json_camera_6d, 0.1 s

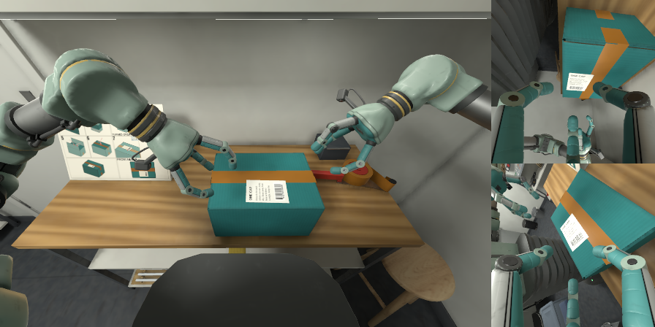R 192 -22 431, -72 60 34, 65 42 63, 69, tips 0 -43 146, 37 21 147, -37 21 147. L -67 22 392, 57 53 62, -51 -37 78, 69, tips 0 43 147, 37 -21 146, -37 -21 147. Base. Head 0 45. Camera 1371, 0 -71 -71
{"right": {"position": [0.192, -0.022, 0.431], "rotation": [-0.233, -0.681, 0.694, 0.651, 0.421, 0.632], "gripper": 0.069, "thumb": [0.000, -0.043, 0.146], "index": [0.037, 0.021, 0.147], "middle": [-0.037, 0.021, 0.147]}, "left": {"position": [-0.067, 0.022, 0.392], "rotation": [-0.645, 0.762, -0.061, -0.507, -0.367, 0.780], "gripper": 0.069, "thumb": [0.000, 0.043, 0.147], "index": [0.037, -0.021, 0.146], "middle": [-0.037, -0.021, 0.147]}, "base": [0.000, 0.000, 0.000], "head": [0.000, 0.780]}

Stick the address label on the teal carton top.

{"right": {"position": [0.192, -0.021, 0.431], "rotation": [-0.233, -0.681, 0.694, 0.651, 0.421, 0.632], "gripper": 0.069, "thumb": [0.000, -0.042, 0.147], "index": [0.037, 0.021, 0.147], "middle": [-0.036, 0.021, 0.147]}, "left": {"position": [-0.062, 0.023, 0.394], "rotation": [-0.645, 0.762, -0.062, -0.508, -0.366, 0.780], "gripper": 0.065, "thumb": [0.000, 0.040, 0.147], "index": [0.034, -0.019, 0.146], "middle": [-0.034, -0.019, 0.147]}, "base": [0.000, 0.000, 0.000], "head": [-0.002, 0.780]}
